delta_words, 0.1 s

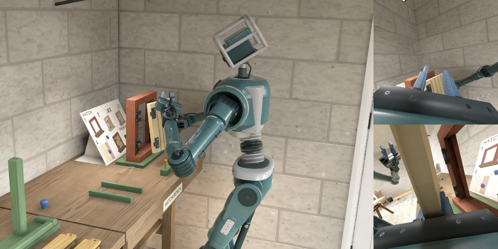R -86 624 2290, -55 -1 -84, -83 15 54, 22. L -74 394 2002, -8 -32 95, 92 33 19, 35. Base. Camera 804, 1 25 97, 100 -4 0

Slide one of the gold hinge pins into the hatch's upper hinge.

R left 10 down 2 away 21 tipaway 3 cw 4 tipleft 5 close 22 L right 1 down 33 away 20 tipnear 7 tipright 9 B500500500
